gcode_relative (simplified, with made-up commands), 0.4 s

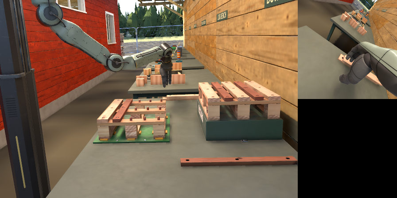R 703 338 141, 0 0 -100, 22 98 0, 67, tips 19 13 148, 27 99 150, 5 99 150, -16 100 146. Base. Camera 378 -1467 459, 11 97 -22, 99 -13 -5

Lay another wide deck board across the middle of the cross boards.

G91 G1 X0.0 Y0.0 Z0.0 A0.0 B0.0 C0.0 S67.2
M100 (base) 93.7 1.6 2.0
